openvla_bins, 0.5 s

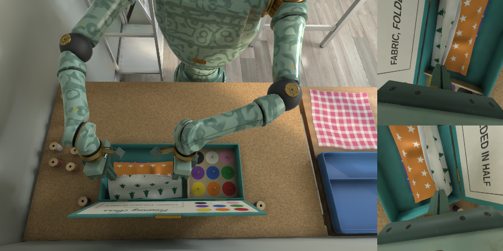R -252 167 737, 17 69 71, 3 71 -70, 2. L -43 166 741, -24 68 70, -1 -72 69, 2. Base. Camera 842, 3 -37 -93

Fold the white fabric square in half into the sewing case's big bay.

128 117 152 136 128 128 13 127 118 152 135 128 128 8 128 128 128
